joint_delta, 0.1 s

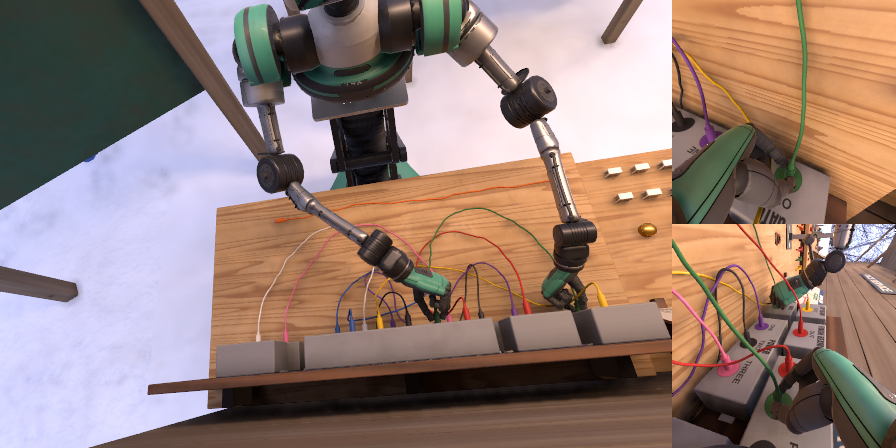R joints 59 5 -54 66 46 -38 -66, 665 113 164, 79 6 -61, -5 100 3, 3, tips 16 34 124, 17 59 126, 7 45 63, -10 43 56, -22 41 51. L joints 47 42 -36 58 53 -49 -124, 668 460 48, 75 49 -43, -1 66 75, 1, tips 15 -36 124, 16 -60 125, 7 -44 64, -10 -42 57, -22 -41 51. Torso joints 290. Base. Camera 750 26 1021, -37 -14 -92, 8 98 -18

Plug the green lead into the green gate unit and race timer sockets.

R500499500498501501498501t500499500i501501500m500500501r500499500l500500500 L502498499498499500500513t500511500i499492500m499501510r500503507l501502508 B500500500
